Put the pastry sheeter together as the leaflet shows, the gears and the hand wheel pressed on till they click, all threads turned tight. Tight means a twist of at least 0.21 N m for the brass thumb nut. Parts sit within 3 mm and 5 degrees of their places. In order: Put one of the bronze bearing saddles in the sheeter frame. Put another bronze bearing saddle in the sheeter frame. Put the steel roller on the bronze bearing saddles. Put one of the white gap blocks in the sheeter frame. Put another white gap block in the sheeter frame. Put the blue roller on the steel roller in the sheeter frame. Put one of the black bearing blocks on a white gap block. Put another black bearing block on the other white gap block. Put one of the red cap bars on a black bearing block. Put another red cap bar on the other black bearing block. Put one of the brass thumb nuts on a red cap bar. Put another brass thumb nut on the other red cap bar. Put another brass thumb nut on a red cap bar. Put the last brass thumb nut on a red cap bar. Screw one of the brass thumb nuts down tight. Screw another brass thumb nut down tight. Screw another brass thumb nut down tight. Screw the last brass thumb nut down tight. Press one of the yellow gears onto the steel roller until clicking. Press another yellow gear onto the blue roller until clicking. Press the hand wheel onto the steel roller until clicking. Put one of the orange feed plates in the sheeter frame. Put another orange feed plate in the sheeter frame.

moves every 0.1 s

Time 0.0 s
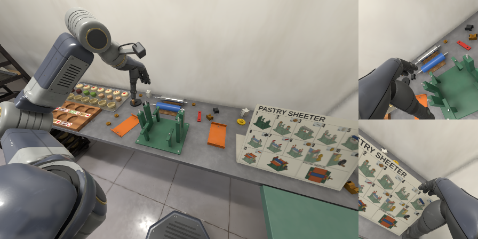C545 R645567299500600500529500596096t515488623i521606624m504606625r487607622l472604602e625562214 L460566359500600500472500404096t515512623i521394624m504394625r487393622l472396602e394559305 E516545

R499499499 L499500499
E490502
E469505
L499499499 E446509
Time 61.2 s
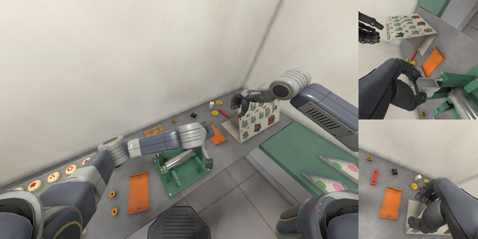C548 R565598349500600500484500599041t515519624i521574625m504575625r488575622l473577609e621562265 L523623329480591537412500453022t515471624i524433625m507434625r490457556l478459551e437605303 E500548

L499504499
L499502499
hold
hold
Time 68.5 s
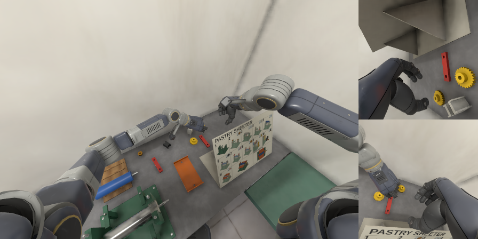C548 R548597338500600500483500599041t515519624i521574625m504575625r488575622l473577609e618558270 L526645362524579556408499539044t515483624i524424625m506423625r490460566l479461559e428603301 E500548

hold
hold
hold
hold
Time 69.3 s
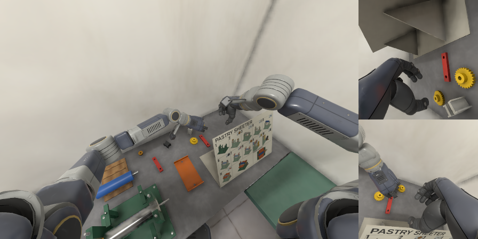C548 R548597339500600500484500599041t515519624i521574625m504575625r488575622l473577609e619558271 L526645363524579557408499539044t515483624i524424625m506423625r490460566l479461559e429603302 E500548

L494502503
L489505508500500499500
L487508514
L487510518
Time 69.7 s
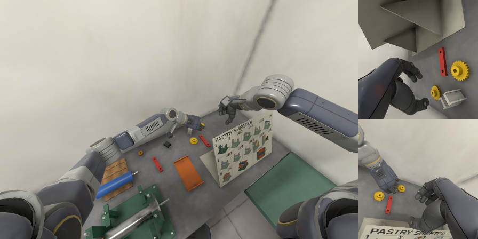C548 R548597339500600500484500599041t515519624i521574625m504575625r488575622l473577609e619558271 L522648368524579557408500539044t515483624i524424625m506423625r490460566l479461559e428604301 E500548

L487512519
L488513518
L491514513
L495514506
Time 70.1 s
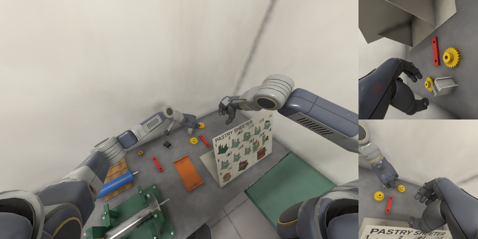C548 R548597339500600500484500599041t515519624i521574625m504575625r488575622l473577609e619558271 L518654375525579556408500540044t515483624i524424625m506423625r490460566l479461559e432604302 E500548

L497508501
L499502499
hold
hold
L499506499
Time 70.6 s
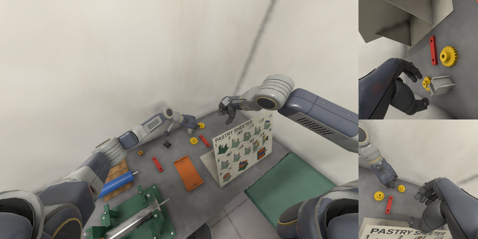C548 R548597339500600500484500599041t515519624i521574625m504575625r488575622l473577609e619558271 L518656375524579557408500539044t515483624i524424625m506423625r490460566l479461559e433605301 E500548

L499514499
L499518499
L499517499501499500500
L500516499
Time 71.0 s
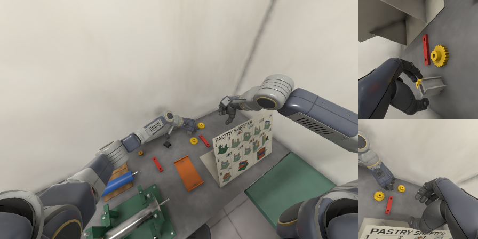C548 R548597339500600500484500599041t515519624i521574625m504575625r488575622l473577609e619558271 L518663375524579557408500539044t515483624i524424625m506423625r490460566l479461559e435608300 E500548

L499513499e506501501
L499508499
hold
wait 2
Lt500492500i500508500m500508500
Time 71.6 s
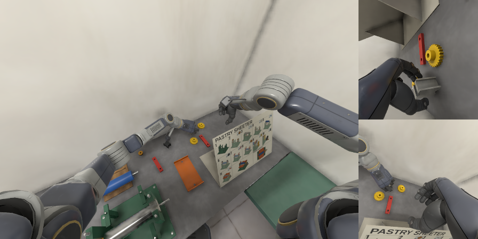C548 R548597339500600500484500599041t515519624i521574625m504575625r488575622l473577609e619558271 L518667376524578557408500539044t515483624i524424625m506423625r490460566l479461559e437608300 E500548

Lt500488500i500511500m500512500
Li500511500m500512500
Lt500490500i500510500m500511500
Lt500501500i499500500m500501500
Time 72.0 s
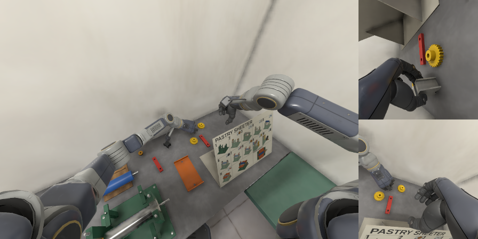C548 R548597339500600500484500599041t515519624i521574625m504575625r488575622l473577609e619558271 L518667376524578557408500539024t515474625i524434626m506434626r490460566l479461559e437608300 E500548

Lt501490497i499503499m500504498r500500498l500500499
Lt503478493i499507497m500508496r500500497l500500498
Lt503472490i499512496m500512494l501500497
L499493498i499513496r500500497
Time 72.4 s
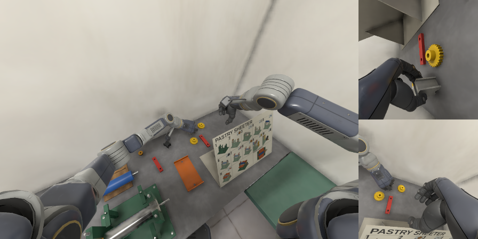C548 R548597339500600500484500599041t515519624i521574625m504575625r488575622l473577609e619558271 L518667376524578557408500539022t515472624i524434625m507435625r490460564l479461557e437608300 E500548

L500484498t502473490i498515495m499514494r500500497l501499497
L504479496
L512480492r500500497l500500498
L519481487r500500497l500500498
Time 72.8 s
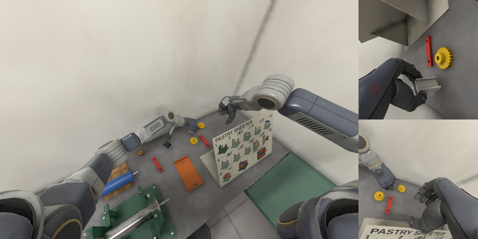C548 R548597339500600500484500599041t515519624i521574625m504575625r488575622l473577609e619558271 L521660374524578557408500539022t515472624i524435625m506435625r490460561l479460554e435606301 E500548

L523481483
L517480480e496493504
L504477477500501500500r500499498l500499498
L490472474500502500500
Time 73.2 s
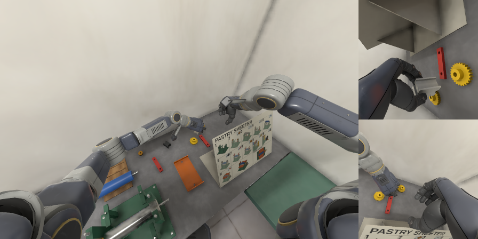C548 R548597339500600500484500599041t515519624i521574625m504575625r488575622l473577609e618558271 L528653367524578557408500539022t515472624i524435625m506435625r490460559l479460553e431604302 E500548

L482468471500502500500
L478464467500502500500r499499499l500499499
L475460464499503500500e466494490
L474457462499503500500e466491490
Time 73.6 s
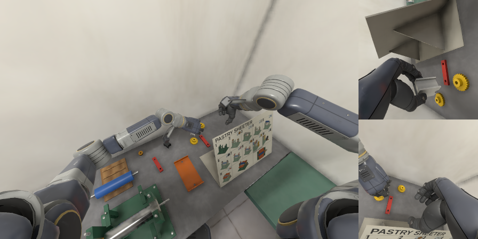C548 R548597339500600500484500599041t515519624i521574625m504575625r488575622l473577609e619558271 L519636352526578556409500542022t515472624i524435625m506435625r490459557l478459551e418603298 E500548

L473457461499503500500r500498499e468491489
L473457461500503500500e471490488
L473457461500503500500e473489488
L474457461499503500500e476487490
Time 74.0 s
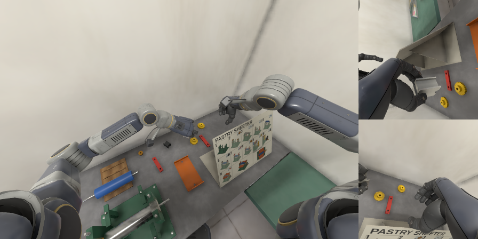C548 R548597339500600500484500599041t515519624i521574625m504575625r488575622l473577609e619558271 L507617335528578555411500546022t515472624i524435625m506435625r490457556l478458551e404599292 E500548

L475458463499503500500e478486491
L477462466500503500500
L480467471
L484473476499502500500
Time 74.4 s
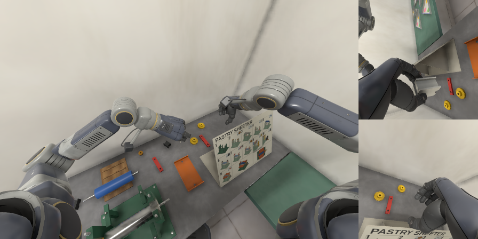C548 R548597339500600500484500599041t515519624i521574625m504575625r488575622l473577609e619558271 L499603322530578554413500549022t515472624i524435625m506435625r490457556l478458551e395594288 E500548

L488479482
L492487488500501501500
L497494494
hold
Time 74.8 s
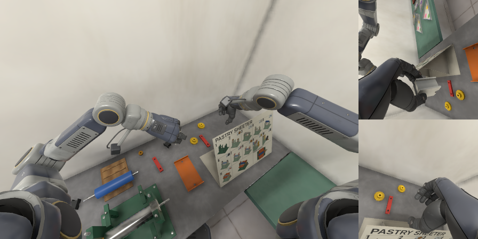C548 R548597339500600500484500599041t515519624i521574625m504575625r488575622l473577609e619558271 L494595316531579554413499550022t515472624i524435625m506435625r490457556l478458551e393591287 E500548

hold
hold
hold
hold
B499500505
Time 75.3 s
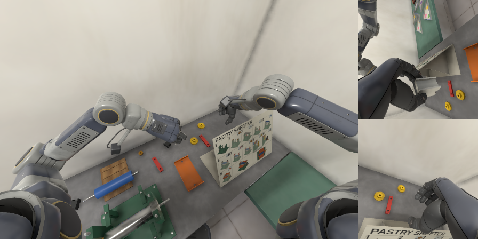C548 R548597339500600500484500599041t515519624i521574625m504575625r488575622l473577609e619558271 L494595316531579553414499550022t515472624i524435625m506435625r490457556l478458551e393591288 E500548

B497500513
B494500523
B492500532
L498499497 B490499541
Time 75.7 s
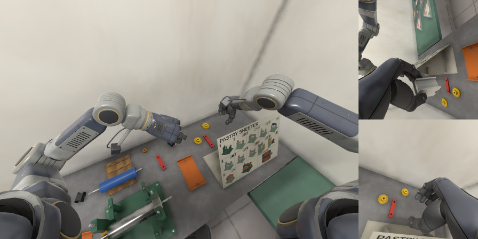C548 R548597339500600500484500599041t515519624i521574625m504575625r488575622l473577609e619558271 L494595316531579553414499550022t515472624i524435625m506435625r490457556l478458551e393591287 E500548

B489499549
B487499556
B485499562
B484499568
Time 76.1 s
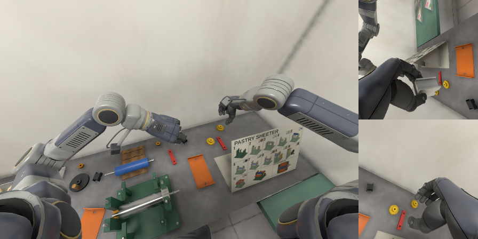C548 R548597339500600500484500599041t515519624i521574625m504575625r488575622l473577609e619558271 L494595316531579553414500550022t515472624i524435625m506435625r490457556l478458551e393591287 E500548

B483499572
B482498576
B481498579
B481498580
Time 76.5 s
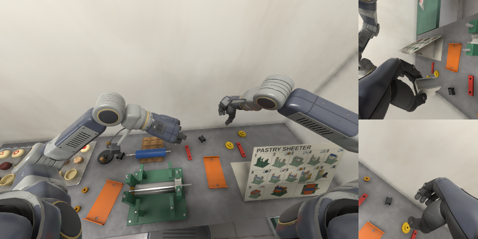C548 R548597339500600500484500599041t515519624i521574625m504575625r488575622l473577609e618558274 L494595316531579553414500550022t515472624i524435625m506435625r490457556l478458551e391591283 E500548

B481499580
B481498579
B482498577
B483498574
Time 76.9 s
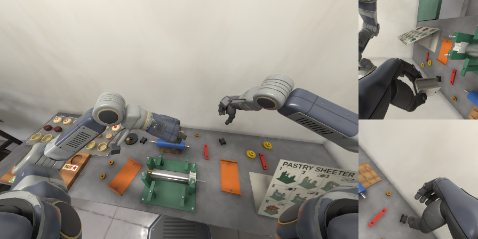C548 R548597339500600500484500599041t515519624i521574625m504575625r488575622l473577609e619558271 L494595316531579553414500550022t515472624i524435625m506435625r490457556l478458551e393591287 E500548

B484499570
B484499565
B486499558
B488499551
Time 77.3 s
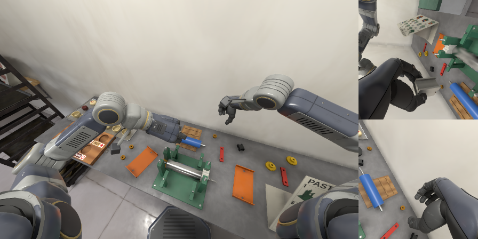C548 R548597339500600500484500599041t515519624i521574625m504575625r488575622l473577609e619558271 L494595316531579553414500550022t515472624i524435625m506435625r490457556l478458551e393591287 E500548

B490500544
B492500536
B494500526
B496500517
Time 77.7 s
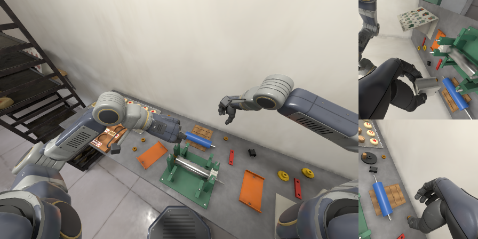C548 R548597339500600500484500599041t515519624i521574625m504575625r488575622l473577609e619558272 L494595316531579553414500550022t515472624i524435625m506435625r490457556l478458551e393591288 E500548

hold
hold
hold
hold
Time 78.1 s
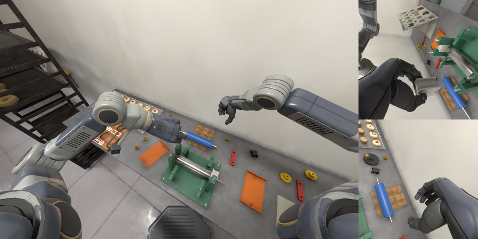C548 R548597339500600500484500599041t515519624i521574625m504575625r488575622l473577609e619558271 L494595316531579553414500550022t515472624i524435625m506435625r490457556l478458551e393591287 E500548

Lt503474490
hold
hold
hold
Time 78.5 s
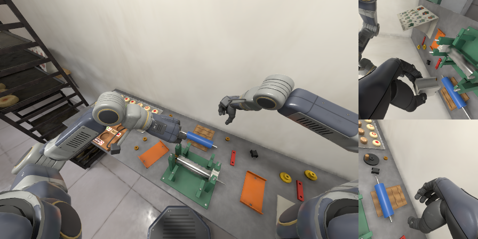C548 R548597339500600500484500599041t515519624i521574625m504575625r488575622l473577609e619558271 L494595316531579553414499550022t515472624i524435625m506435625r490457556l478458551e393591288 E500548

hold
L499510500
L498521500
L497530501
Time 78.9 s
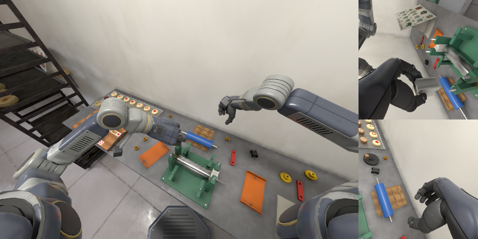C548 R548597339500600500484500599041t515519624i521574625m504575625r488575622l473577609e619558271 L494601316531579553414500550022t515472624i524435625m506435625r490457556l478458551e393594285 E500548

L497536502499499499500
L497537502e500523476
L498534501e500518478
L498528500e501514482
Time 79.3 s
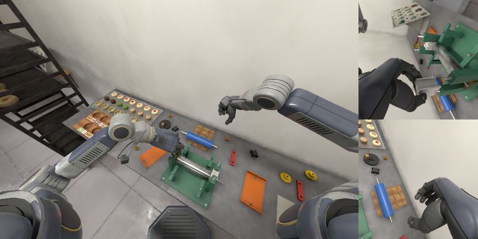C548 R548597339500600500484500599041t515519624i521574625m504575625r488575622l473577609e619558271 L493617317531579553413501550022t515472624i524435625m506435625r490457556l478458551e393605275 E500548

L499522499e502511487
L499512499
hold
hold
L500499499
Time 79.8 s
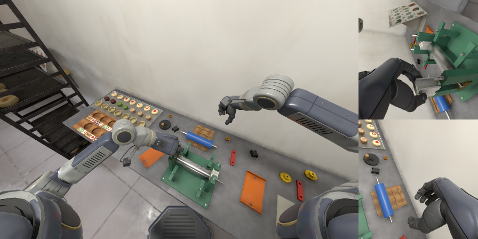C548 R548597339500600500484500599041t515519624i521574625m504575625r488575622l473577609e619558271 L493622318531579553413501549022t515472624i524435625m506435625r490457556l478458551e394608271 E500548

hold
L500501499
L500503499500501500500
L500504499
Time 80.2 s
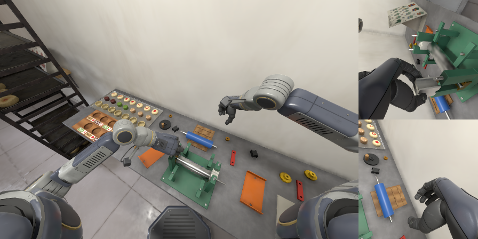C548 R548597339500600500484500599041t515519624i521574625m504575625r488575622l473577609e619558271 L493623318531579553413501550022t515472624i524435625m506435625r490457556l478458551e394608271 E500548

L500504499
L500505499
L499504499
L499502499
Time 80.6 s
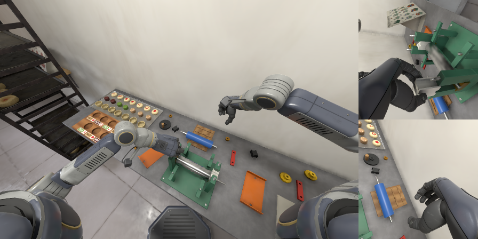C548 R548597339500600500484500599041t515519624i521574625m504575625r488575622l473577609e619558271 L493625318531579552414501550022t515472624i524435625m506435625r490457556l478458551e394609270 E500548

hold
hold
hold
hold
L500506499
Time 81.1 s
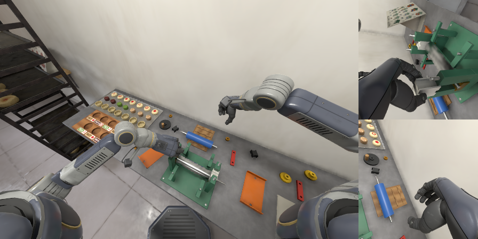C548 R548597339500600500484500599041t515519624i521574625m504575625r488575622l473577609e619558271 L493625318531579552414501550022t515472624i524435625m506435625r490457556l478458551e394609269 E500548

L500514499
L499521499
L499525498
L500526499
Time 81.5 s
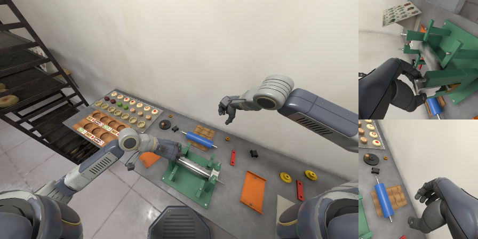C548 R548597339500600500484500599041t515519624i521574625m504575625r488575622l473577609e619558271 L493635318531579552414501550022t515472624i524435625m506435625r490457556l478458551e395612265 E500548

L500525499
L500521499
L499515499
L499507499
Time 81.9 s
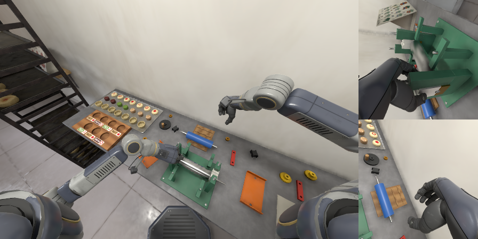C548 R548597339500600500484500599041t515519624i521574625m504575625r488575622l473577609e619558271 L493643318531579553414501550022t515472624i524435625m506435625r490457556l478458551e397615260 E500548

L499502499
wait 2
Rt500499500i500502501
Rt500493501i501509502m500505501r500495498l500498500
Rt500482501i502518501m501515501r501480487l503484496
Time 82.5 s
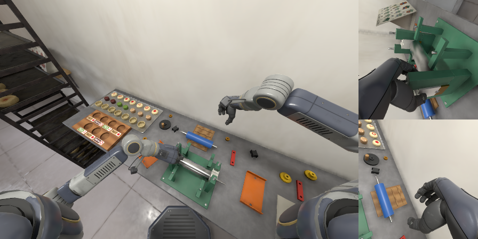C548 R548597339500600500484500599048t515515625i521580627m504577626r488572621l473576609e619558271 L493643318531579553414501550022t515472624i524435625m506435625r490457556l478458551e397615260 E500548

Rt500474500i502526499m502525501r502468468l506466481
Rt500476498i502520498m502526499r502472453l506465463
Ri501513497r502485462l503480458 L500500499
Rt500493498l501494470
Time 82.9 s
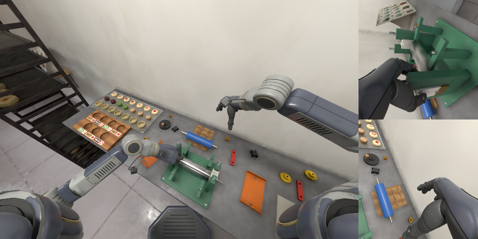C548 R548597339500600500484500599096t515489624i523602625m506605626r490540573l479539569e619558271 L493643318531579553414501550022t515472624i524435625m506435625r490457556l478458551e397615260 E500548

Rl500500486
Rm500501500r500500495l501500495
Rr500501495
hold
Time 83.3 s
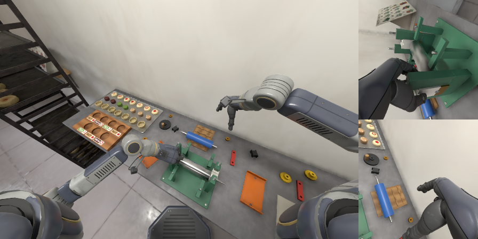C548 R548597339500600500484500599096t515488623i523601626m506606625r490540567l479539560e619558271 L493643318531579552414501550022t515472624i524435625m506435625r490457556l478458551e397615260 E500548

hold
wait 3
R497509502500503500500t500511502i500497500m500494500 Lt502483495i499510497m499509496
R493519505500507500500t500517502i500491500m500488500 Lt500496499i500502499m500502499
R490529508500510500500m500488500 Lt500501500i500499500m500499500
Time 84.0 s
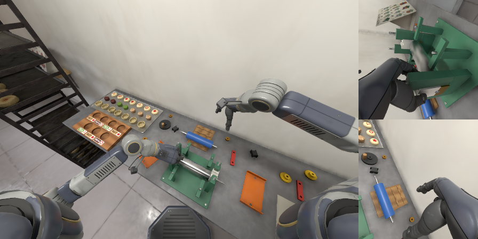C548 R548600340500600500487500599093t515493624i523598627m506603625r490540566l479539560e618560274 L493643318531579553414501550022t515472624i524435625m506435625r490457556l478458551e397615260 E500548

R488536510500513500500t500510500m500488500 Lt500502500i500497500m500497500
R486544513501516500500t500502500i501495499m500495500e481518529 Lt500503500i500496500m500496500
R484551515501518500500t500502500i501498500m500495500e476522532 L499498499t500505500i500494500m500495500r500500501l500500501
R483554515500518500500i500497500m500497500 L500491499t500507500i500492500m500494500r500502504l500501503
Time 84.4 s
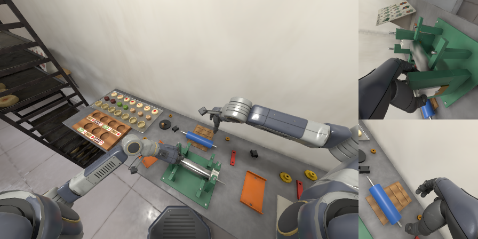C548 R541620347500600500511500599070t515505625i524589626m506590625r490540566l479539560e610568286 L493643318531579552414501550030t515476624i524430625m506430625r490457556l478458551e397615260 E500548

R483555515500519500500t500505500 L500483499t500505500i500495500r500501503l501503504
R484553515501519499500t501524498i499489500m500489499r500500498l500500498e465533525 L500475499r500502506l500501504e495491512
R485549514501517499500t500504500i500499500m500497500r499500500l500500499e466528521 L500471499l500501502
R487541511501514500500t500495499m500501500r500500501e470524515 L500474499r500500504l500500502
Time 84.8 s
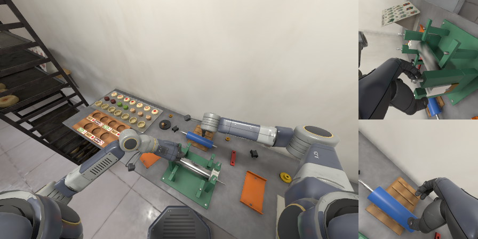C548 R534644354500600500538500593047t516520624i523583626m506582625r490540565l479539559e596582297 L493634318531579552414501550040t515481624i524425625m506426625r490459562l478460555e395612265 E500548

R490534508501511500500r500500501l500500501e475521510 L500479499r500500502
R494527505501507500500t500492500e482516505 L501487498r500500502l501500502
R497521502500504500500e489511502 Lr500500502
R499511500m500501500 Lr500500502l500500502
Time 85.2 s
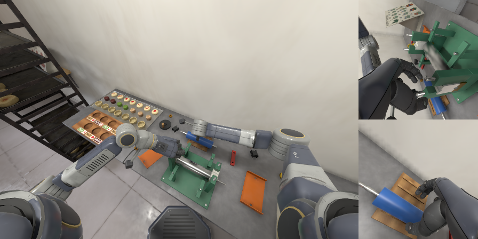C548 R531657356500600500549500587066t515507624i524587626m506587625r490540566l479539559e588589299 L493628318531579552414501550040t515481624i524425625m506426625r490459565l479461557e395610268 E500548

L500500499l500500502
hold
hold
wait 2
R502499499 L501501499
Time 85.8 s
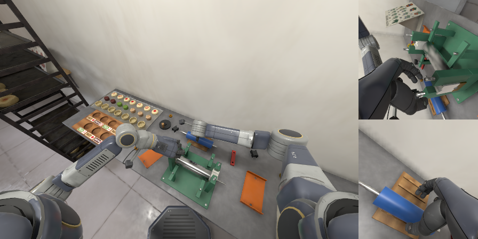C548 R531658356500600500549500587066t515506625i524587626m506587625r490540566l479539560e588590299 L493628318531579552414501550040t515481624i524425625m506426625r490459566l478461559e395610268 E500548

hold
hold
hold
R500507499
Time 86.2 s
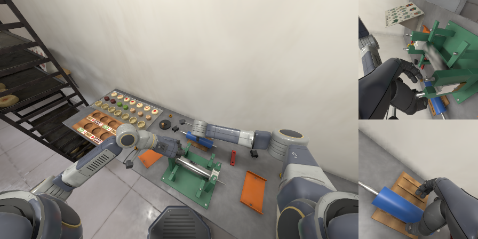C548 R532658357500600500549500587066t515506625i524587626m506587625r490540566l479539560e588590299 L493628318531579552414501550040t515481624i524425625m506426625r490459566l478461559e395610268 E500548

R500515499
R499519499
R499519499
R499517499e495506499
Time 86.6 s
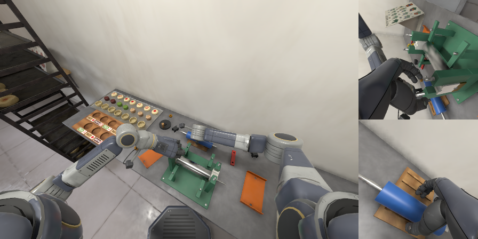C548 R531666356500600500549500587066t515506625i524587626m506587625r490540566l479539560e586594298 L493628318531579552414501550040t515481624i524425625m506426625r490459566l478461559e395610268 E500548

R500513499e496503500
R500507499
hold
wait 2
Rt500507500i500494500m500492500
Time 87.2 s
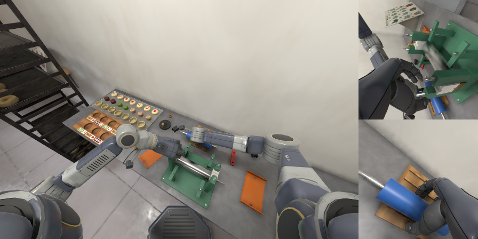C548 R531669357500600500549500587066t515506625i524587626m506587625r490540566l479539560e585595298 L493628318531579552414501550040t515481624i524425625m506426625r490459566l478461559e395610267 E500548

Rt500511500i500490500m500488500
Rt500511500m500488500
Rt500510500i500489500m500488500
Rt500498500i500495500m500499500
